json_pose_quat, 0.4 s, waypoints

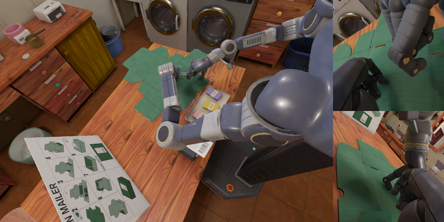R 446 -44 850, 21 35 -91, 47 78 41, 30, tips 16 16 107, 16 78 108, 6 44 74, -10 40 66, -22 39 60. L 529 6 819, 0 1 -100, -52 86 1, 30, tips 16 -15 107, 16 -78 107, 6 -43 74, -10 -40 66, -21 -39 60. Base. Camera 121 453 1550, 39 -31 -87, -75 -65 -10
{"right": {"position": [0.446, -0.044, 0.850], "rotation": [0.054, 0.261, 0.943, 0.201], "gripper": 0.030, "thumb": [0.016, 0.016, 0.107], "index": [0.016, 0.078, 0.108], "middle": [0.006, 0.044, 0.074], "ring": [-0.010, 0.040, 0.066], "little": [-0.022, 0.039, 0.060]}, "left": {"position": [0.529, 0.006, 0.819], "rotation": [0.001, -0.268, 0.963, 0.003], "gripper": 0.030, "thumb": [0.016, -0.015, 0.107], "index": [0.016, -0.078, 0.107], "middle": [0.006, -0.043, 0.074], "ring": [-0.010, -0.040, 0.066], "little": [-0.021, -0.039, 0.060]}, "base": [0.000, 0.000, 0.000]}

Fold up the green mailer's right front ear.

{"right": {"position": [0.453, -0.043, 0.851], "thumb": [0.016, 0.015, 0.107], "ring": [-0.009, 0.040, 0.066]}, "left": {"position": [0.529, 0.007, 0.812], "rotation": [-0.002, -0.268, 0.963, 0.008], "gripper": 0.033, "thumb": [0.017, -0.016, 0.107], "index": [0.015, -0.083, 0.109], "ring": [-0.010, -0.040, 0.065]}}
